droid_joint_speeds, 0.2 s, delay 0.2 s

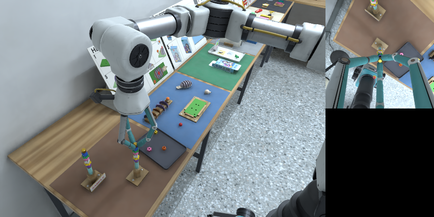R joints 97 10 -85 80 -90 96 -18, 525 105 168, 0 0 -100, -4 -100 0, 8, tips 0 -9 199, 9 5 199, -9 6 199. Torso joints 288. Camera 301 448 671, 29 -68 -67, -91 -42 4

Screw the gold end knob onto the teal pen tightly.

[0.01, 0.00, -0.02, 0.00, 0.02, -0.02, 2.00, 1.00, 0.000, 0.000, 0.000, 0.000, 0.000, 0.000, 0.000, 0.000, 0.000, 0.000]
